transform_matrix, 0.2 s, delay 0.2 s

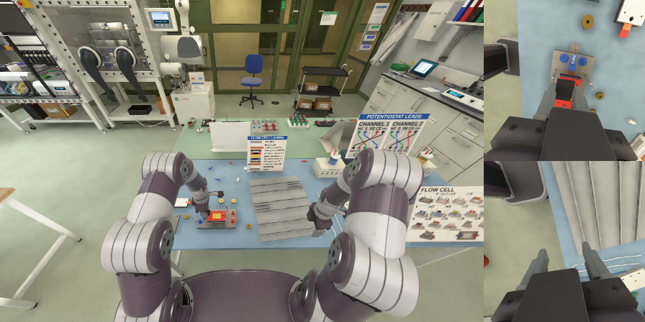R 335 -316 174, 1 0 -100, 100 0 1, 64. L 440 178 120, 0 1 -100, 100 -1 0, 31. Base. Camera 25 -2 868, 72 -1 -69, -1 -100 0
right matrix: -0.001 1.000 0.006 0.335 1.000 0.002 -0.003 -0.316 -0.003 0.006 -1.000 0.174; gripper: 0.064
left matrix: 0.009 1.000 0.003 0.440 1.000 -0.009 0.014 0.178 0.014 0.003 -1.000 0.120; gripper: 0.031
base: 0.000 0.000 0.000

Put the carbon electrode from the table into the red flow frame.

right matrix: -0.001 1.000 0.006 0.335 1.000 0.001 -0.002 -0.316 -0.002 0.006 -1.000 0.173
left matrix: 0.009 1.000 0.004 0.456 1.000 -0.009 -0.002 0.131 -0.002 0.004 -1.000 0.090; gripper: 0.028
